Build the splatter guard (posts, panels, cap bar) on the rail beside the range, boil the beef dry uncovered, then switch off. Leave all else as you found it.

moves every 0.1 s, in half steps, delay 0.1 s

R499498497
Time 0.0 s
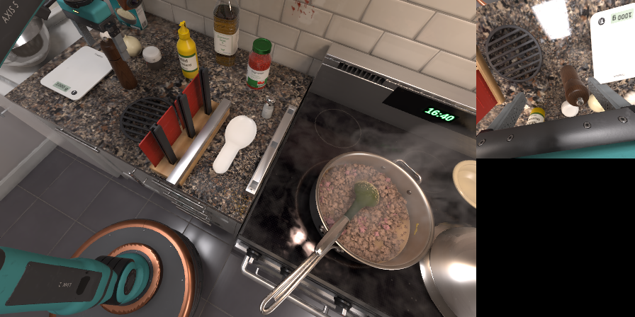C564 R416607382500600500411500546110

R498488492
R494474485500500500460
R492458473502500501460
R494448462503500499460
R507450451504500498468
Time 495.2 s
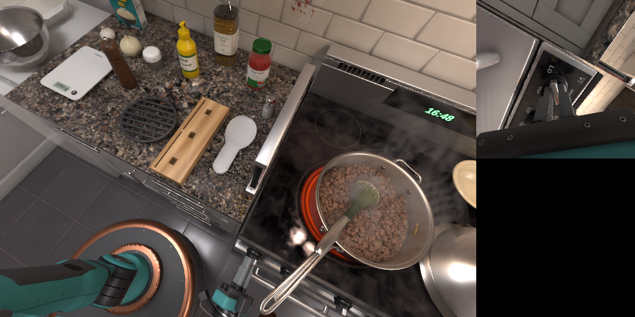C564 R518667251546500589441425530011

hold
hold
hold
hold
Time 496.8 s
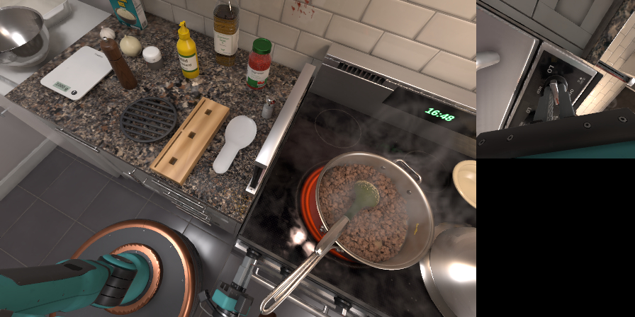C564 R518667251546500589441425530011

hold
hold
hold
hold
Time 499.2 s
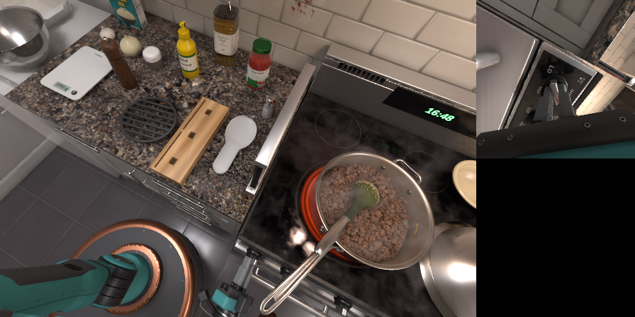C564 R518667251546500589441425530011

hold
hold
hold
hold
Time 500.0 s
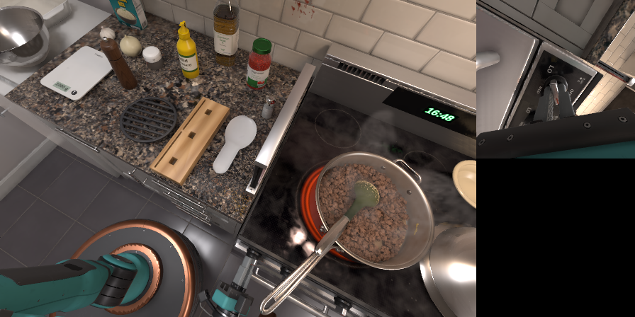C564 R518667251546500589441425530011

hold
hold
hold
hold
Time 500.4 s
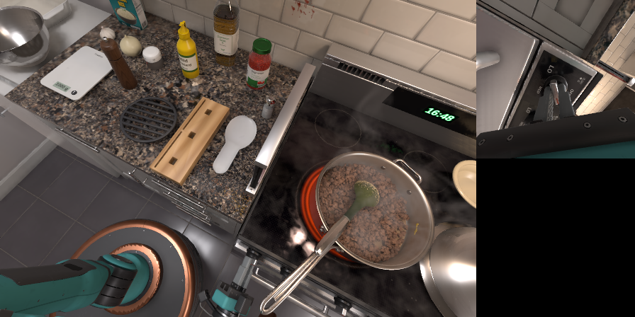C564 R518667251546500589441425530011

hold
hold
hold
hold
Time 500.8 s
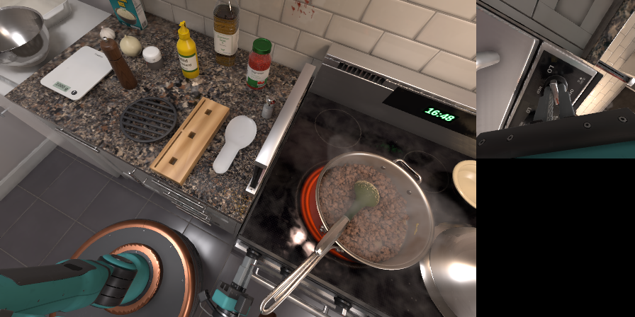C564 R518667251546500589441425530011

hold
hold
hold
hold
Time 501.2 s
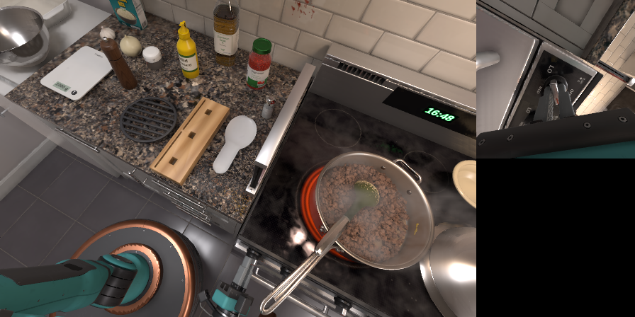C564 R518667251546500589441425530011

hold
hold
hold
hold
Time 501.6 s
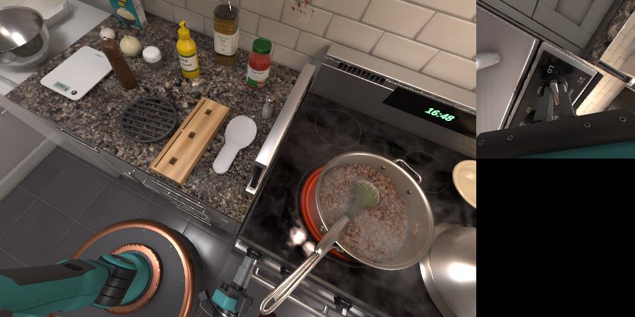C564 R518667251546500589441425530011

hold
hold
hold
hold
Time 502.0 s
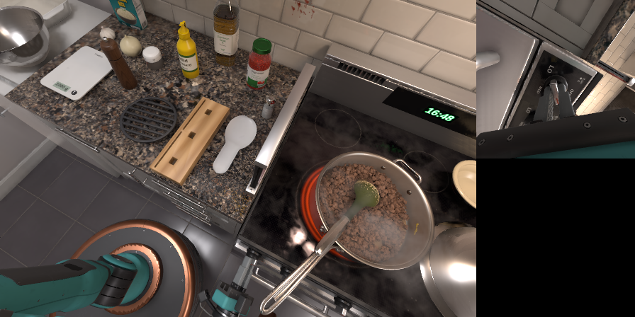C564 R518667251546500589441425530011

hold
hold
hold
hold
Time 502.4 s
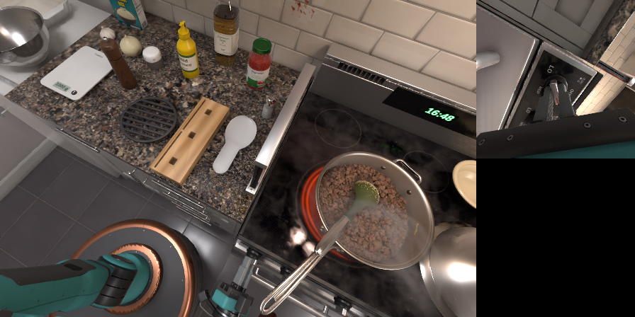C564 R518667251546500589441425530011

hold
hold
hold
hold
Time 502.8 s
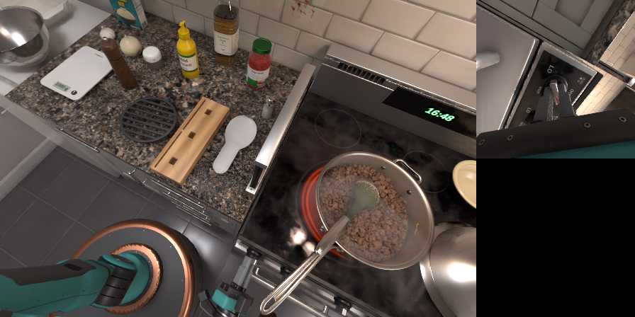C564 R518667251546500589441425530011

hold
hold
hold
hold
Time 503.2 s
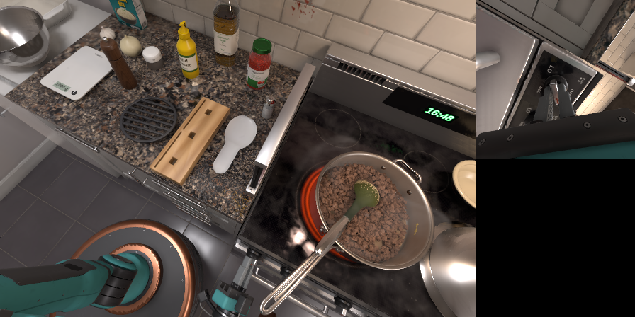C564 R518667251546500589441425530011

hold
hold
hold
hold
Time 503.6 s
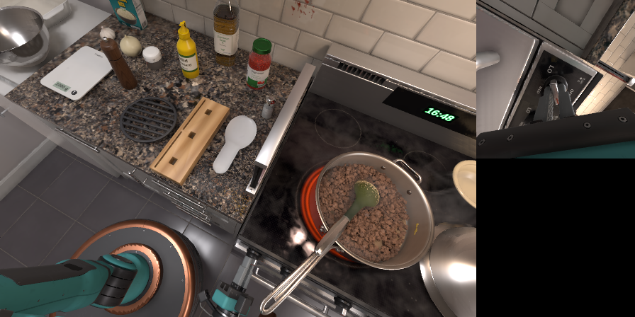C564 R518667251546500589441425530011

hold
hold
hold
hold
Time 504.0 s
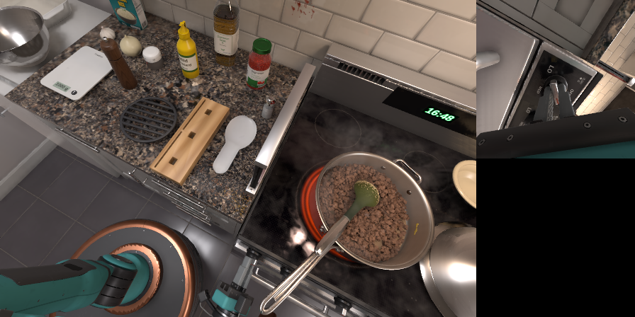C564 R518667251546500589441425530011

hold
hold
hold
hold
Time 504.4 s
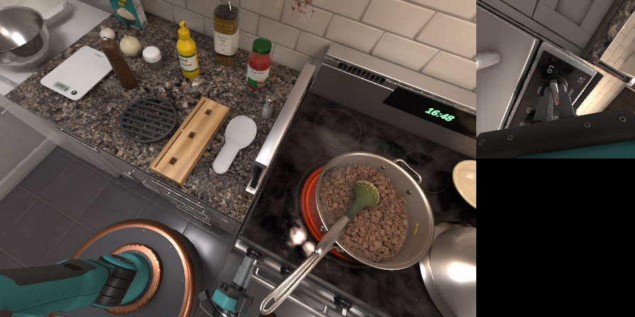C564 R518667251546500589441425530011

hold
hold
hold
hold
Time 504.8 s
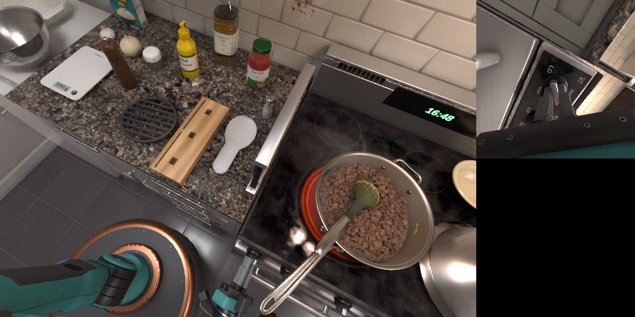C564 R518667251546500589441425530011

hold
hold
hold
hold
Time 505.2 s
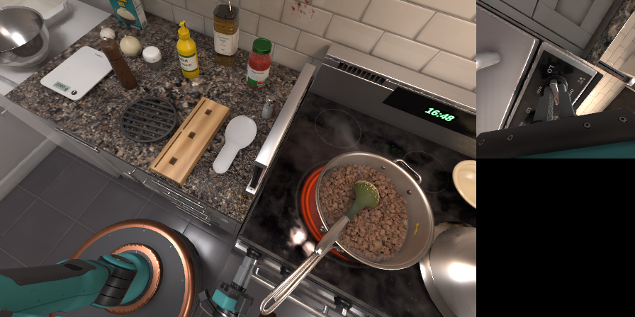C564 R518667251546500589441425530011

hold
hold
hold
hold
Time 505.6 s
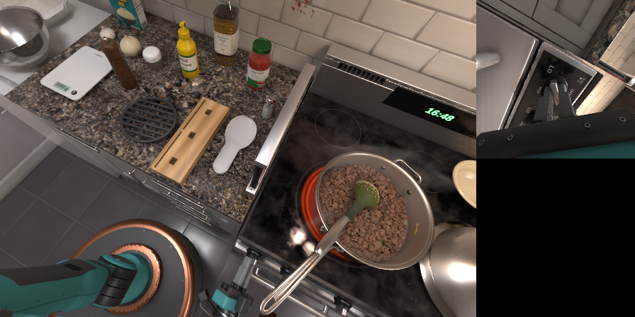C564 R518667251546500589441425530011

hold
hold
hold
hold
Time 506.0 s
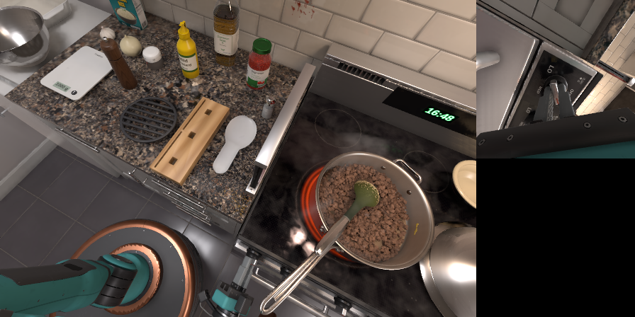C564 R518667251546500589441425530011

hold
hold
hold
hold
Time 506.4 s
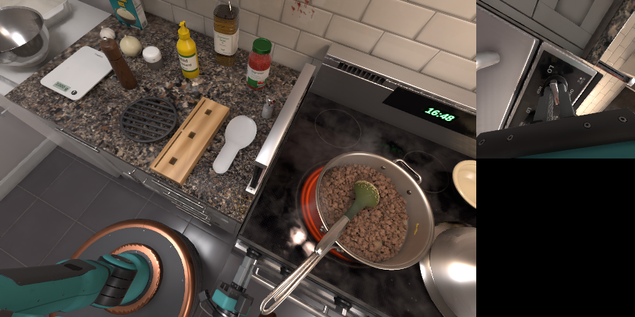C564 R518667251546500589441425530011

hold
hold
hold
hold
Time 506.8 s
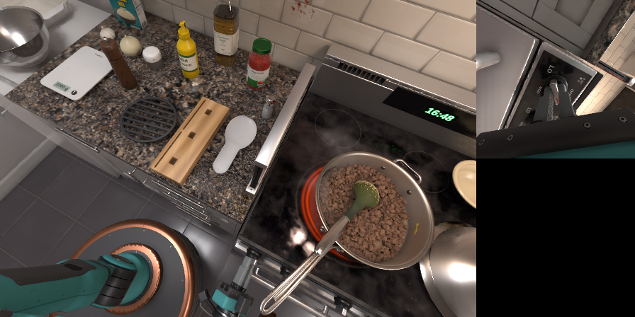C564 R518667251546500589441425530011

hold
hold
hold
hold
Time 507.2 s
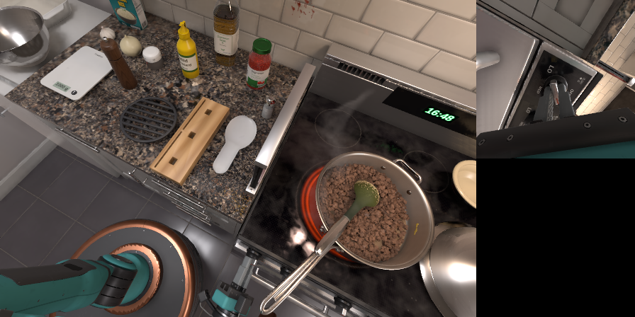C564 R518667251546500589441425530011

hold
hold
hold
hold
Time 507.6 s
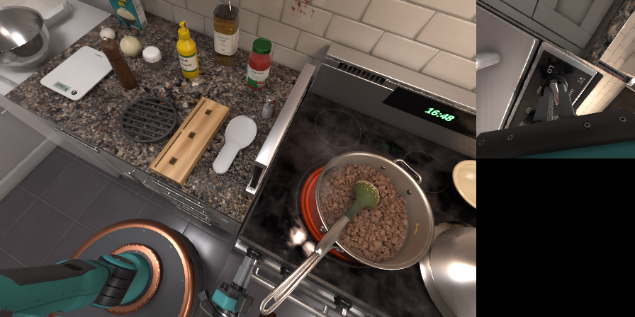C564 R518667251546500589441425530011

hold
hold
hold
hold
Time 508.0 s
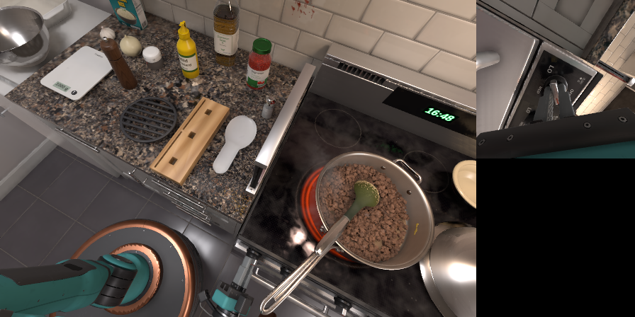C564 R518667251546500589441425530011

hold
hold
hold
hold
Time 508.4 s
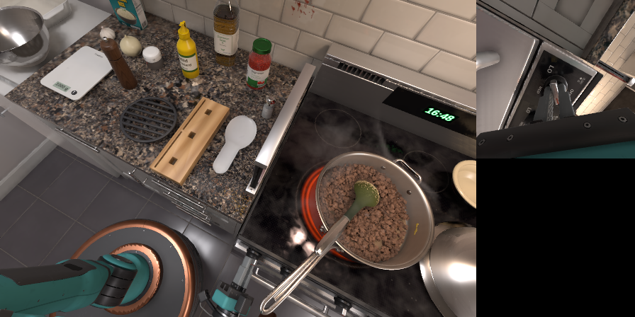C564 R518667251546500589441425530011

hold
hold
hold
hold
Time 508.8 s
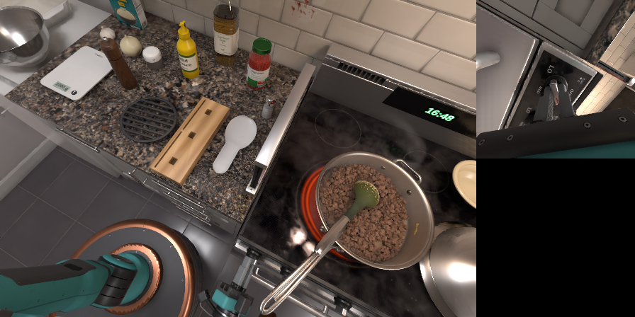C564 R518667251546500589441425530011

hold
hold
hold
hold
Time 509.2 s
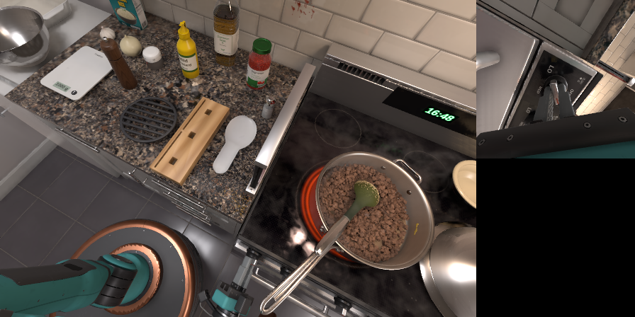C564 R518667251546500589441425530011

hold
hold
hold
hold
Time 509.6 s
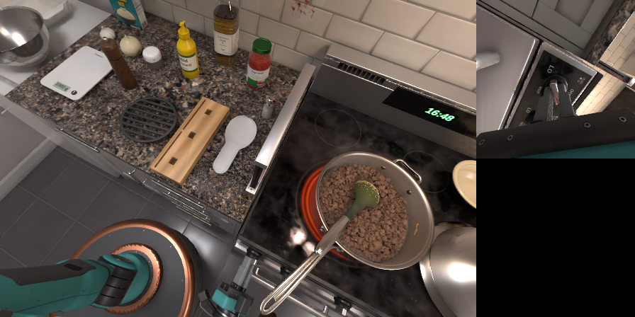C564 R518667251546500589441425530011

hold
hold
hold
hold
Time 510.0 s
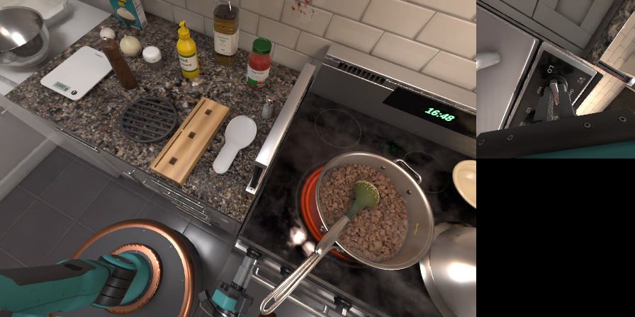C564 R518667251546500589441425530011

hold
hold
hold
hold
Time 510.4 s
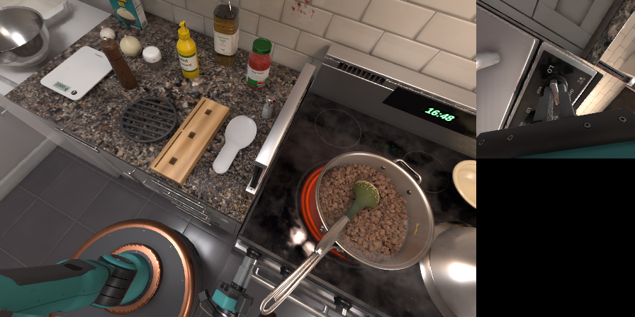C564 R518667251546500589441425530011

hold
hold
hold
hold
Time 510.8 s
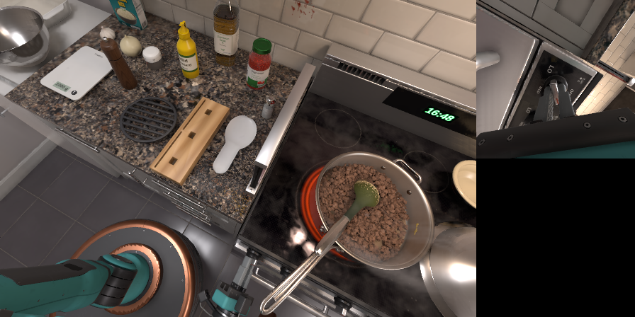C564 R518667251546500589441425530011

hold
hold
hold
hold
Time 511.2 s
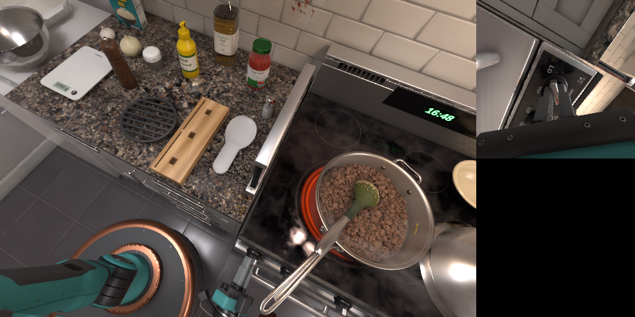C564 R518667251546500589441425530011

hold
hold
hold
hold
